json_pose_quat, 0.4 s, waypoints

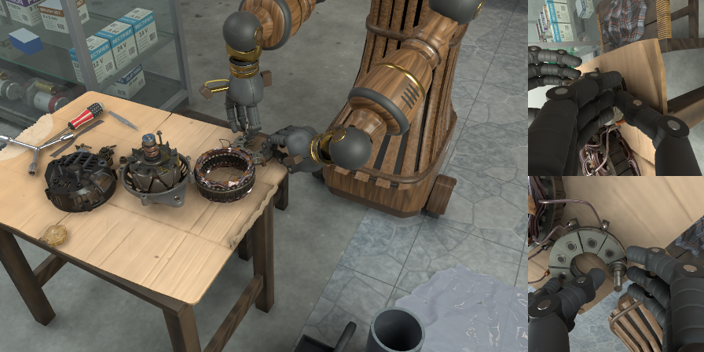R 494 -196 543, 0 0 -100, -62 -79 0, 22, tips 0 -21 145, 23 19 146, 0 19 147, -23 19 147. L 513 -111 526, -30 -79 -54, 20 50 -84, 0, tips 0 7 144, 23 -4 146, 0 -7 147, -23 -8 148. Camera 1271 288 1242, -64 -37 -68, -48 88 -2
{"right": {"position": [0.494, -0.196, 0.543], "rotation": [0.001, 0.945, -0.326, 0.001], "gripper": 0.022, "thumb": [0.000, -0.021, 0.145], "index": [0.023, 0.019, 0.146], "middle": [0.000, 0.019, 0.147], "ring": [-0.023, 0.019, 0.147]}, "left": {"position": [0.513, -0.111, 0.526], "rotation": [0.082, -0.163, -0.863, 0.471], "gripper": 0.000, "thumb": [0.000, 0.007, 0.144], "index": [0.023, -0.004, 0.146], "middle": [0.000, -0.007, 0.147], "ring": [-0.023, -0.008, 0.148]}}

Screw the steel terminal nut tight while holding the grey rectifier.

{"right": {"position": [0.493, -0.197, 0.543], "rotation": [0.000, 0.998, 0.070, 0.001], "thumb": [0.000, -0.022, 0.145]}, "left": {"position": [0.513, -0.111, 0.524], "rotation": [0.083, -0.162, -0.864, 0.470], "thumb": [0.000, 0.005, 0.144], "middle": [0.000, -0.003, 0.146], "ring": [-0.023, -0.004, 0.146]}}
